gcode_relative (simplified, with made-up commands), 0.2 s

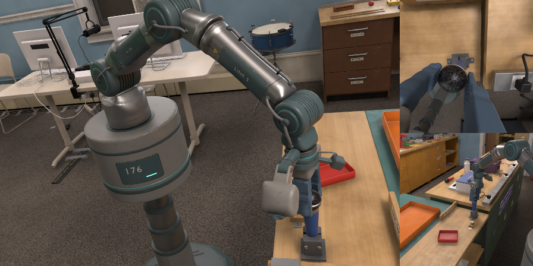R 593 407 159, 0 0 -100, 75 -66 0, 51. Camera 1228 185 751, -88 3 -47, 14 97 -19

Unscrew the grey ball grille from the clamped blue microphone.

G91 G1 X0.4 Y0.8 Z0.0 A-0.2 B0.2 C0.0 S40.4
